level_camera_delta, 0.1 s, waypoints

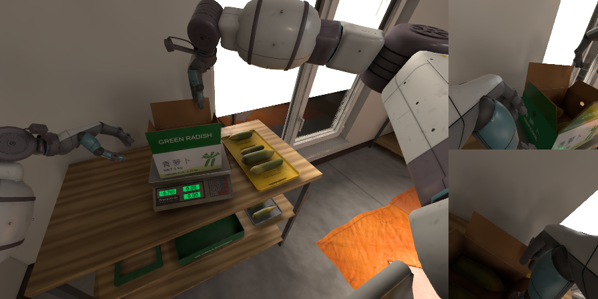R -93 269 615, 1 100 -8, -28 8 96, 54, tips 22 21 153, 30 95 155, 6 95 154. L -346 380 469, 70 70 14, 9 11 -99, 57, tips 21 -19 153, 30 -96 155, 6 -96 154. Base. Head -24 39. Camera 651, 0 63 77, 100 0 0

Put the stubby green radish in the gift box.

R582526544513496504501t500500500i500500500m500501501 L500500500500500500501t499500501i500500499m500500500 B500500500 E505496
